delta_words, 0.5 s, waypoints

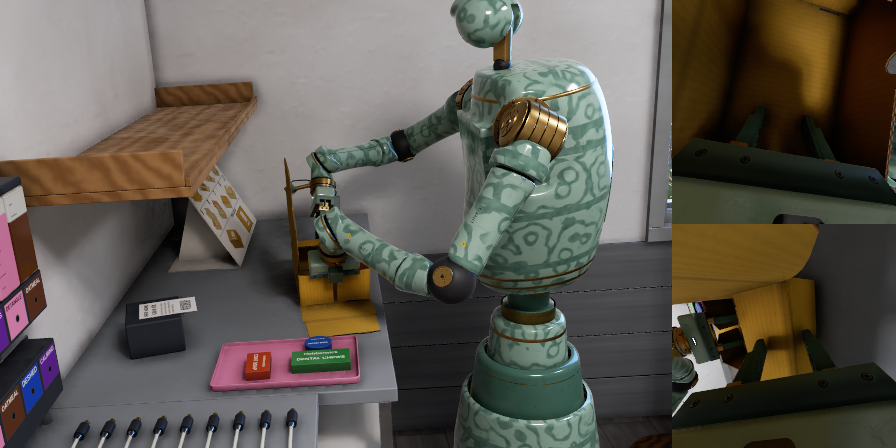R -73 562 1711, -7 82 -57, -20 55 81, 51. L -45 630 1537, -6 86 50, 99 0 12, 49. Base. Camera 648, -2 29 96, 100 6 0

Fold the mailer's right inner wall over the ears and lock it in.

R left 11 down 39 near 2 tipaway 31 cw 10 tipleft 15 close 21 L right 1 down 14 away 2 tipaway 0 B500500500
